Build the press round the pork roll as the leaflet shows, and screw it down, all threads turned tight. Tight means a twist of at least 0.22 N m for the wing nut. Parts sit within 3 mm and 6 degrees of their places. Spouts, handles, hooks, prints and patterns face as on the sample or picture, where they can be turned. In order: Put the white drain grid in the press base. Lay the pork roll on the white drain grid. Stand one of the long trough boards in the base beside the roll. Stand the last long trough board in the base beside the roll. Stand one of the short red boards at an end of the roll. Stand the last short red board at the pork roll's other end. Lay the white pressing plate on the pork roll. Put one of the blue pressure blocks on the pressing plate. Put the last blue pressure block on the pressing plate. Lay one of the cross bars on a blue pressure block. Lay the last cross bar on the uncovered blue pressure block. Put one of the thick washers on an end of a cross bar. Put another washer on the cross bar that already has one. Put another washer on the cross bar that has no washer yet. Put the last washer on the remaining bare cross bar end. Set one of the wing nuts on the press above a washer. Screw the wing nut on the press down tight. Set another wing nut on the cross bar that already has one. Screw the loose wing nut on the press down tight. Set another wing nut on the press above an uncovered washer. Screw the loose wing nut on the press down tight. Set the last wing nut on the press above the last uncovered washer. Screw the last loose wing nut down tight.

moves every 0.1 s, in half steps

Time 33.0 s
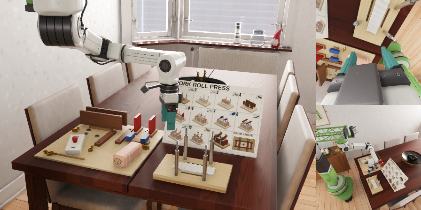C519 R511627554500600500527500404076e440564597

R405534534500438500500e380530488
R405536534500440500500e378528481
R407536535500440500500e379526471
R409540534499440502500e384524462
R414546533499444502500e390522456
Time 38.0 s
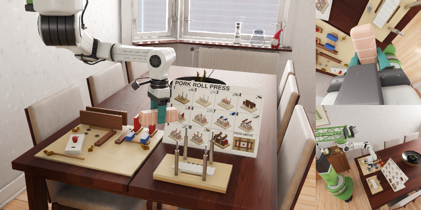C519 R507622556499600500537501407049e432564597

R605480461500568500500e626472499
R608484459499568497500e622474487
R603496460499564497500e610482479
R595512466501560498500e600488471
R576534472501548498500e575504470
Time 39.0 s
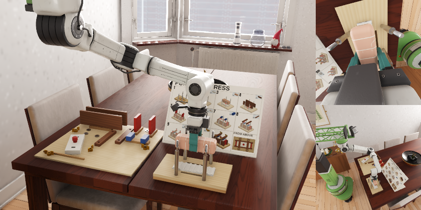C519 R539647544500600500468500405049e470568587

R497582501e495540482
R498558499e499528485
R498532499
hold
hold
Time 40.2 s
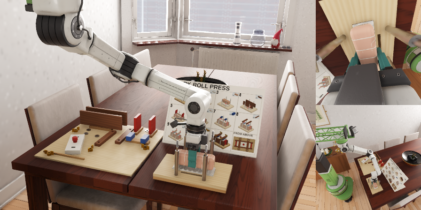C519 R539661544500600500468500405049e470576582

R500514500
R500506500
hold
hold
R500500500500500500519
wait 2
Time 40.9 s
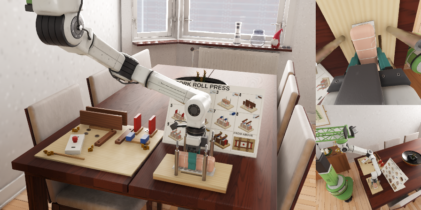C519 R539663544500600500468500405053e470577582

hold
hold
hold
R500492500
R500478500
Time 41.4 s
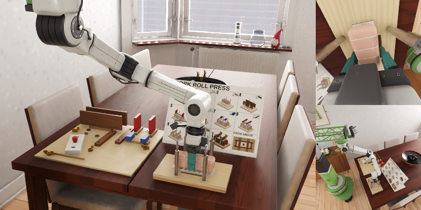C519 R539662544500600500468500405068e470577582

R500452500
R500422500e501460523
R500400500e503446528
R498390499
R499394502
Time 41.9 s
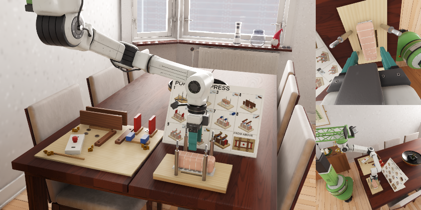C519 R539639544501600500468500405068e470567587

R500406506
R498426525
R493446554e475460525
R489466585
R485482604
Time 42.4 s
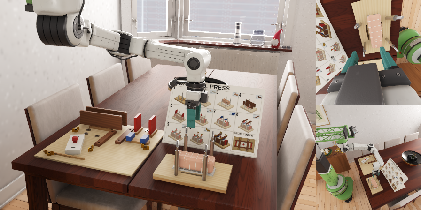C519 R537623557500600500468500405068e465557594

R479494611
R474502612
R469506610e444490517
R464508610e444490516
R457508608e443492513
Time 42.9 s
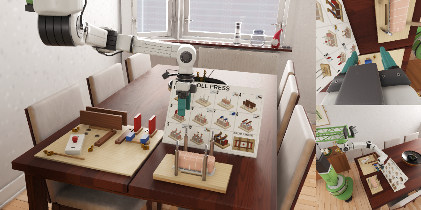C519 R530624584500600500468500405068e450554599

R451508604
R446506600
R439508596
R432508592e442496504
R425508587e440492504
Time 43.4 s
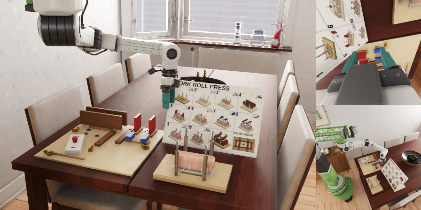C519 R515626610500600500468500405068e434554600

R420508583e439492501
R414506577
R408506569
R404508561
R402508554e432498488
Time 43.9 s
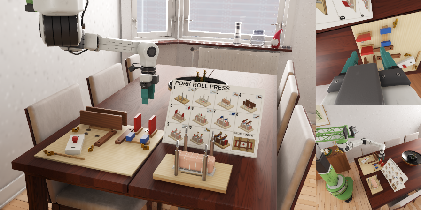C519 R489629631500600500468500405068e417554599

R398508549e431494486
R393506543e428498481
R389506538e431500480
R389506531e430498475
R389508525e430498471
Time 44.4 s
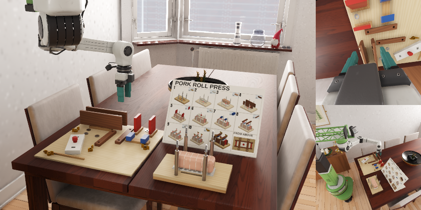C519 R461631641500600500468500405068e398553594

R389508519e434500470
R388512516e435502466
R398516511
R416526506
R446534504
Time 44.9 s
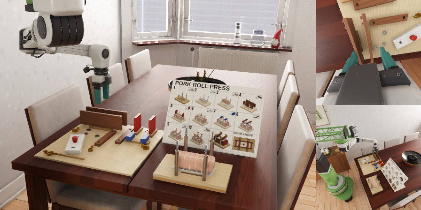C519 R435636645500600500468500405068e383555586

R475536500
R494528500
hold
R500502500
hold
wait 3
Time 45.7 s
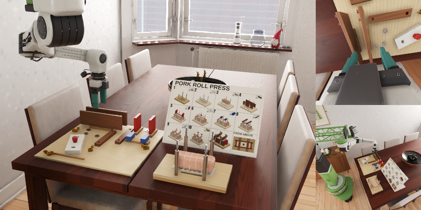C519 R433641645500600500468500405068e382558584

Re501524492
Re503544484
Re506552481
Re508548482
Re507542483
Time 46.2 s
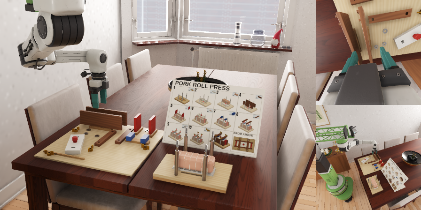C519 R433641645500600500468500405068e383568580

hold
hold
hold
hold
R502510501500500500466
R504524499499500502500
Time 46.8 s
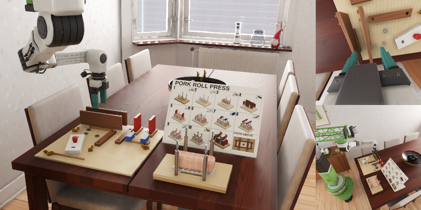C519 R433641645500600500468500405068e384571579

R504542499
R502552501
R500548500
R501534498
R498516499502500501500
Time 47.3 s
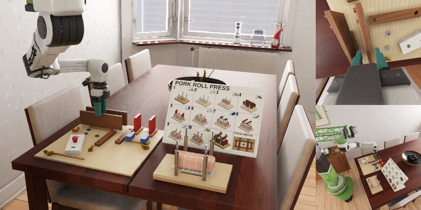C519 R434652645499600500468499405036e388576579

hold
R500500500
hold
hold
hold
R500498500500500500466
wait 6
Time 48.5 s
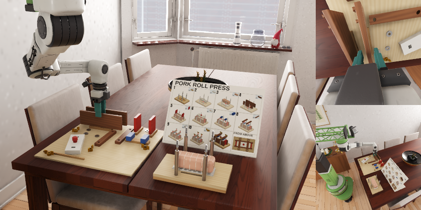C519 R434653645499600500468500405031e388576579

hold
hold
hold
hold
hold
R501492498
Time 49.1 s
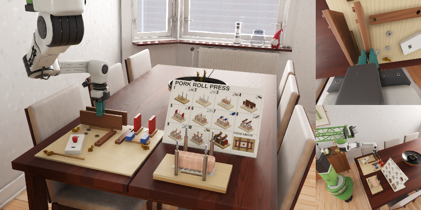C519 R434653645499600500468500405012e388576579

R501476498
R508460490
R523448476
R541444457
R558448437
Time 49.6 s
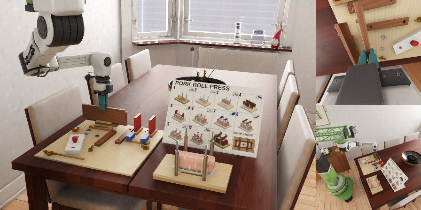C519 R440642638499600501468500405012e384573578

R571456424e496498499
R574460421e503498503
R574462421e510500508
R575462419e518504510
R575462419e525504514
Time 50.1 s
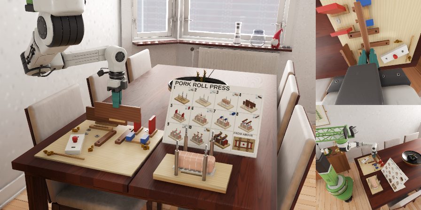C519 R459631617499600501468500405012e386574579

R575462419
R575462419
R574462421e546500526
R574462421e550476539
R574462421e555456550
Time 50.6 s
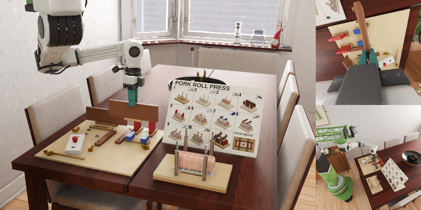C519 R479622596499600501468500405012e396573586

R574462421e566456549
R572462420e576470539
R572462420e584464538
R574460421e594466535
R574462421e601460531
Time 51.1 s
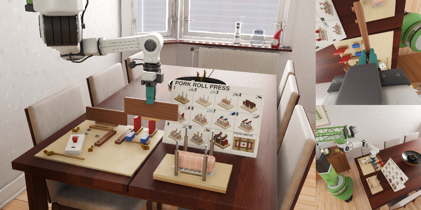C519 R498612575499600500468500405012e417562597

R575462419e606458524
R574460421e611464513
R574462421e611484500
R574466421e615468495
R575470417e617454490
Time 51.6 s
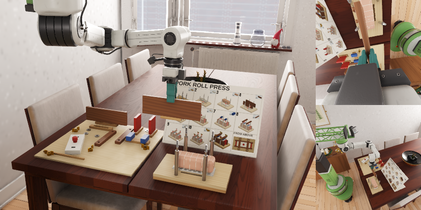C519 R518602554499600501468500405012e447554599

R575480419e614468478
R573494418e608494466
R565514429e590508464
R552536443e566518467
R533562464e539534471
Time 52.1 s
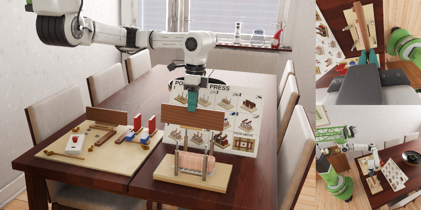C519 R534604537499600500468500405012e473551591

R517586480e513548479
R506604494e497554484
R501610498e488562484
R500608500e483568480
R498600499
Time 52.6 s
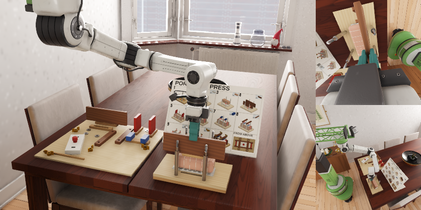C519 R536634534499600500468500405012e473566586

R497580501
R500558500
R500534500
hold
R500500500
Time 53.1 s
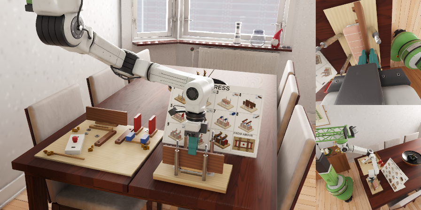C519 R536645534499600500468500405012e471574583

hold
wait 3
R498508499
R498518499
R498524499
R500522500
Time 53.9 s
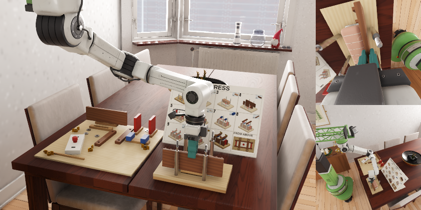C519 R536649534499600500468500405012e470576582

R500518500
R500512500
hold
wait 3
R501500498500500500523
hold
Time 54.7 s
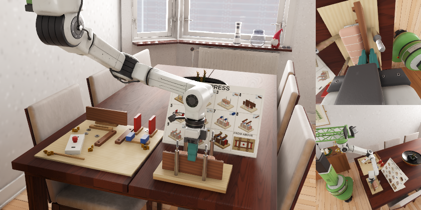C519 R536651534499600500468500405012e470577582

hold
hold
hold
hold
hold
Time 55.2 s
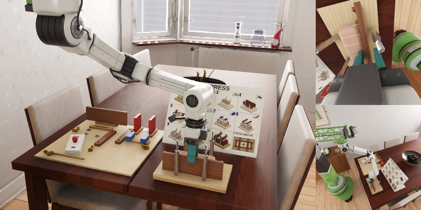C519 R536651534499600500468500405035e470577582

hold
R500496500
R500484500
R500466500e505480510
R499438502e507466517
R499416502e508458520
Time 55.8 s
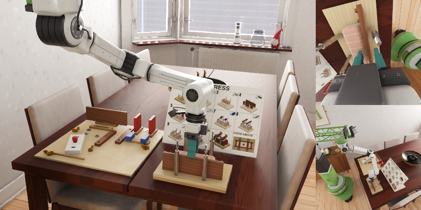C519 R536646534499600500468500405035e471573584

R497406501500498500500e506458519
R494410506499494502500e500460519
R479430527499480502500e477470524
R461452548500466500500
R444474570500450500500
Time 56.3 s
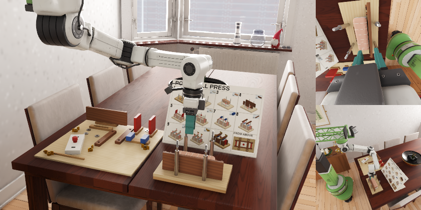C519 R533625538499600500478500402035e466565590

R435488582500440500500
R431498589500436500500e393508526
R430502591500436500500
R429504590499434502500
R429506588499434502500
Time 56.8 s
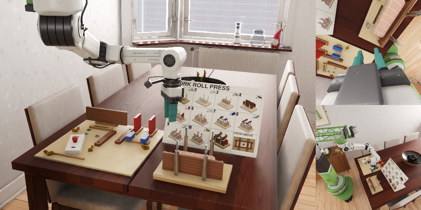C519 R514623563499600499538500408035e438568596

R431506589502436501500e400506497
R431504589502436501500e406504493
R429504590500436500500e409504487
R429506590500436500500
R431504589502436501500
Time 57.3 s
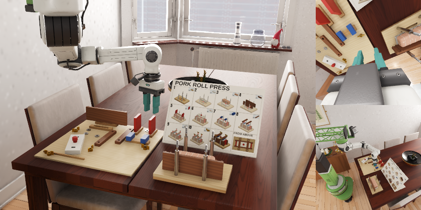C519 R495625587500600499584500445035e413570593

R431504589501434503500
R429504588499434502500e440502478
R429506588500436500500e446500478
R429506588502436501500e454500481
R431506589502436501500e464504482
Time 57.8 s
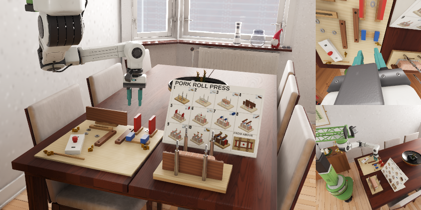C519 R476626610500600499600500502035e398571587

R430504591502436501500e471502486
R430504591500436500500e478500489
R429504588500436500500e483496493
R429504588502434501500e490494497
R431504589502434501500e497494503
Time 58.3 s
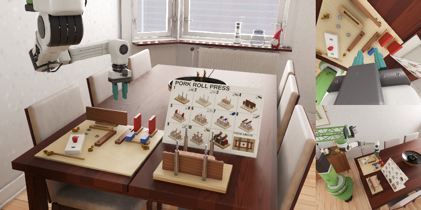C519 R458627634500600499581501558035e392571585

R431506589502436501500e504492508
R432512587502438501500e511490512
R435520582502440501500
R449536567501452503500
R464548547502466501500
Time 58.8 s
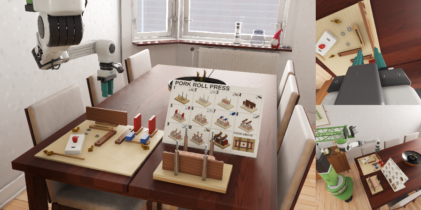C519 R441632656500600499539501592035e396569587

R481548525502482501500
R495540509
R502522501
R501508498
hold
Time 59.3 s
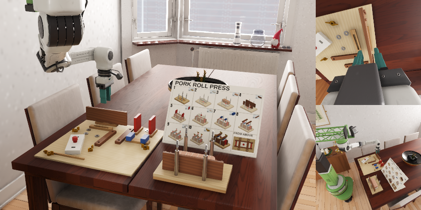C519 R438641659500600499532501595035e399572587

hold
hold
R502510501
R502524501
R501542498
R501550498
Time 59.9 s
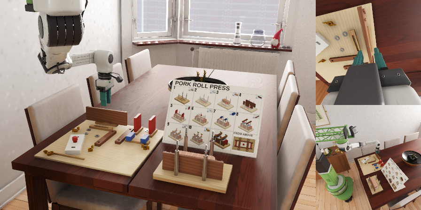C519 R438645659500600500532501595035e400573587

R501548498
R500534500
R500516500
hold
hold
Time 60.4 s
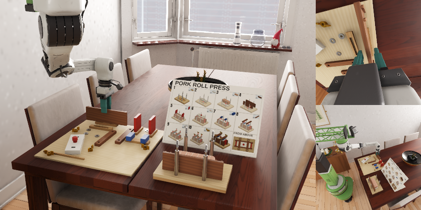C519 R438653659500600500532501595035e403576586

hold
hold
R500500500500500500466
hold
hold
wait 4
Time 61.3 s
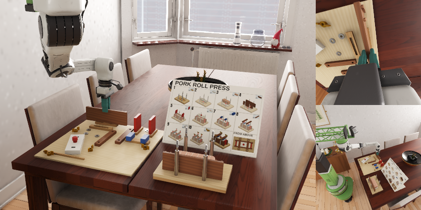C519 R438653659500600500532501595012e403576586

hold
hold
hold
R500490500e493490502
R500476500
R505456491501506498500
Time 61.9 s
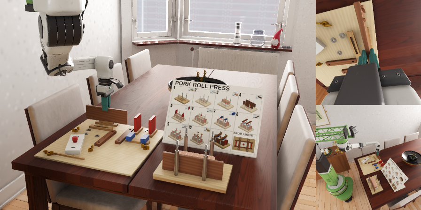C519 R438651659500600500532500595012e402575587

R516438476501518498500
R529434455500532500500
R545442433499548502500e463492486
R556452417497560501500e469496486
R562460413498564499500e478496491
